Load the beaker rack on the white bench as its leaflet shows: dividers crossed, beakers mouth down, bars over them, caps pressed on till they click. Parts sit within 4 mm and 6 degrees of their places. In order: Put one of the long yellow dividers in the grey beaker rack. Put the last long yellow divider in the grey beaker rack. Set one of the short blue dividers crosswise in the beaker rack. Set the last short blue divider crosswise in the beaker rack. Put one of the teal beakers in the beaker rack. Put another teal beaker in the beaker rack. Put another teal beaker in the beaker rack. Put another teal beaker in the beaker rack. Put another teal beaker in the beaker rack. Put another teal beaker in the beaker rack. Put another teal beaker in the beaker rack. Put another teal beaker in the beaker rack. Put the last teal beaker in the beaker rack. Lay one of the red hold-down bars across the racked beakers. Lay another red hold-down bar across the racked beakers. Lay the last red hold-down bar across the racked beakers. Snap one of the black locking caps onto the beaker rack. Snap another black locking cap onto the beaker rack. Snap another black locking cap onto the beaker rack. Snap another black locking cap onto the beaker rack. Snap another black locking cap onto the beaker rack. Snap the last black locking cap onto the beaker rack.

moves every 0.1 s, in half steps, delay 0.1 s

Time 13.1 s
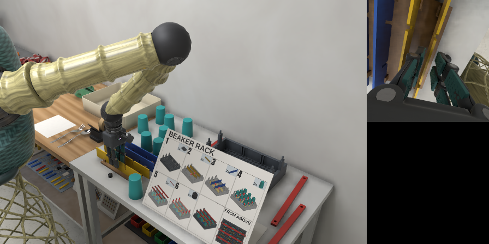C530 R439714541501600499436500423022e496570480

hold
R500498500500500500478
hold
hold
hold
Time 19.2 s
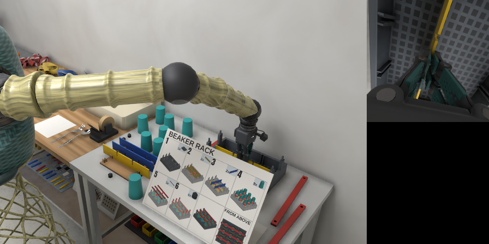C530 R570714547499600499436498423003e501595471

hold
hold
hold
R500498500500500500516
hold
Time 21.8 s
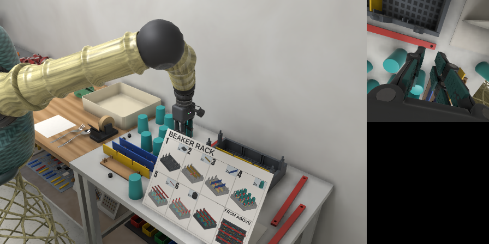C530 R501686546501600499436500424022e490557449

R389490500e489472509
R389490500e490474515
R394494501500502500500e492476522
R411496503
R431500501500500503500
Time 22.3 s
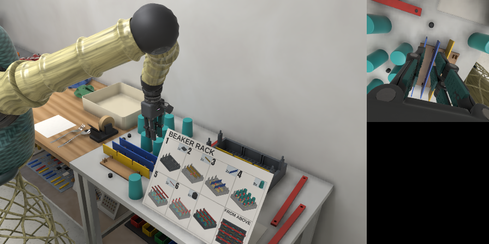C530 R472683546501600499435500424022e487550454

R455506501
R473508501
R487504500
hold
hold
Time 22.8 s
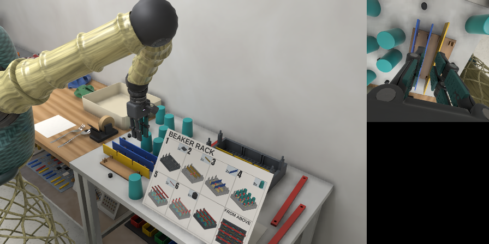C530 R463684546500600499435500424022e487549457

hold
R485512503
R466528505e508512536
R447546510500498500500e514520557
R438560510e517528572
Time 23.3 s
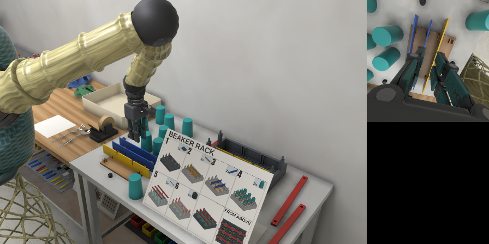C530 R458688547500600499435499424022e488551464

R440574509500498500500e520540581
R449580507e521552576
R469570502e518552553
R486556501e514544533
R496542499e510534522
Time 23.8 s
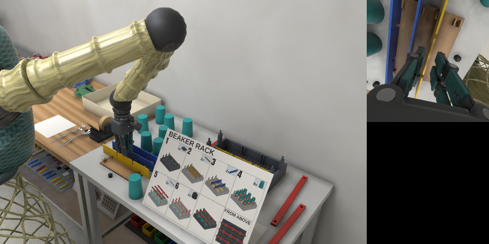C530 R446708549500600499436499423022e493563482

R500532500e509526511
R499520502e506520505
R499512502
hold
hold
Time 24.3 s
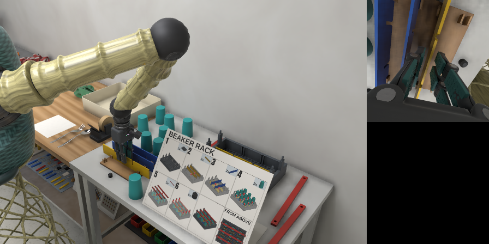C530 R445714549500600499436499423022e495568484

R500500500501498498478
R500500500
R500500500500500500500
hold
hold
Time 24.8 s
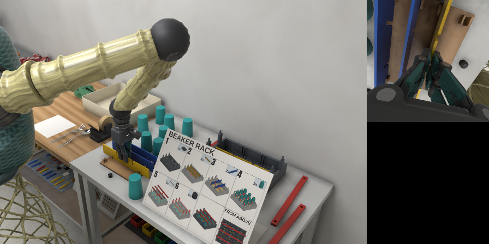C530 R446715549500600500437500423003e495568484

hold
R497480500
R500458500
R503444503e487456475
R510440506e485456471
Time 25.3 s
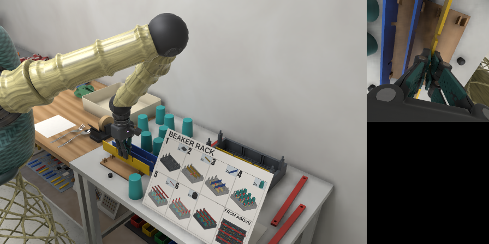C530 R446707549500600500437500423003e493561481

R536442513e484458463
R562448519e485464459
R581454522e490476457
R591460523e495488456
R598464518e498498459
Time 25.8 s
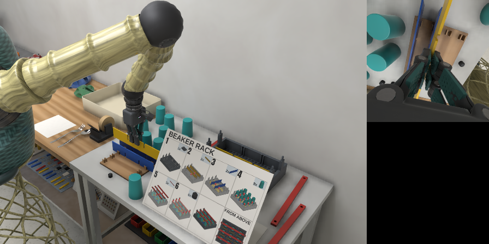C530 R463693554500600500437500423003e490554469

R602468513e500502460
R601472508e502508464
R600474504e502510467
R601476499e502512470
R602478495e503514471
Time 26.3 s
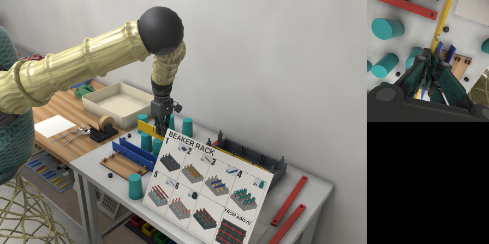C530 R491686555500600499437499423003e490556459

R601480489e503516471
R602482482e504516474
R600484478e504518474
R599486474e504518477
R598488468e504520480
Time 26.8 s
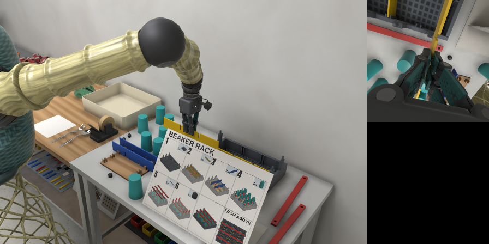C530 R519681550500600500437499423003e492561451

R597490464e504520480
R596492459e504522480
R594494454e504522480
R587500451498502499500e506524481
R580506450
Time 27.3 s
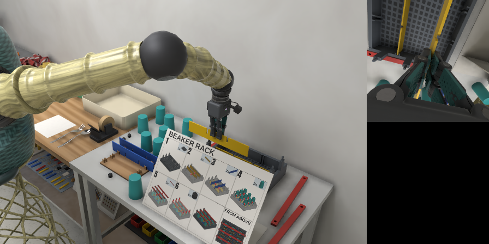C530 R545680539499600499436499423003e493567445

R565510455
R546514465
R524514478
R511512491
R503508497
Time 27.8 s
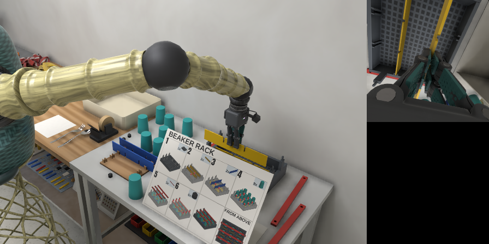C530 R557684530500600499436499423003e494571443

hold
hold
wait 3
R497498503
hold
hold
